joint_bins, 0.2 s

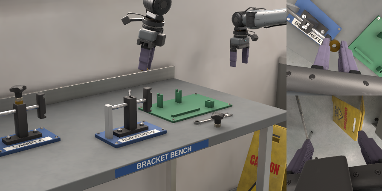R joints 23 4 9 62 1 -86 -10, 552 -335 57, 0 0 -100, 0 -100 0, 94. L joints 56 87 -79 107 -59 -15 -54, 385 519 215, 19 7 -98, 35 -94 0, 21. Torso joints 661. Base. Camera -630 1628 557, 65 -70 -28, -74 -68 -1

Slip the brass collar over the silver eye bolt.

128 128 128 128 128 128 128 255 120 136 126 107 144 144 103 1 128 128 128 128
